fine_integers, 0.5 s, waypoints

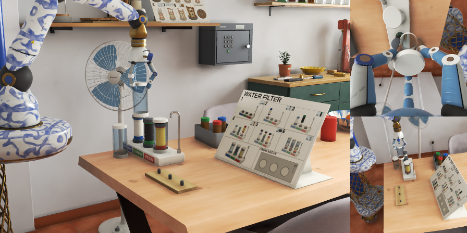R 470 187 294, 1 -1 -100, -100 -6 -1, 51, tips 0 -32 145, 30 17 146, -30 17 146. Base. Camera 671 -1497 519, -4 98 -20, 100 4 0
46999,18684,29375,-22916,21477,-188,5125,0,-3230,14532,2956,1743,14584,-2973,1702,14573,0,0,0

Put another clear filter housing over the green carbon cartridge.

49773,22798,28718,-28064,14072,-110,3660,0,-344,13241,-733,-426,12326,734,-398,12467,-4,-1,1
